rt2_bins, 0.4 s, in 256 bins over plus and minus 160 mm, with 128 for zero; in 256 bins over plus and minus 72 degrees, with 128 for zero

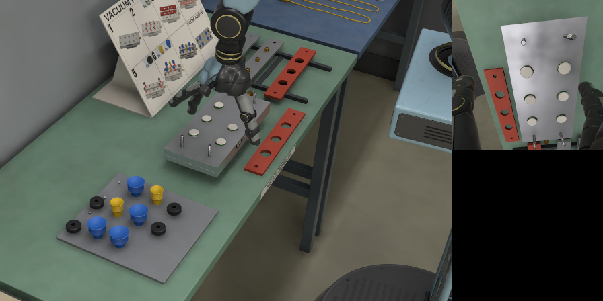R 561 143 123, 3 0 -100, 97 -25 3, 152, tips 0 -92 177, 30 124 157, 0 90 179, -30 125 157. Base. Camera 105 1472 1144, 25 -75 -62, -93 -35 5

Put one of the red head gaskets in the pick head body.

0 118 114 128 127 129 146 24 128 140 129 128 128 128 128 118 128 128 128 128 128 128 128
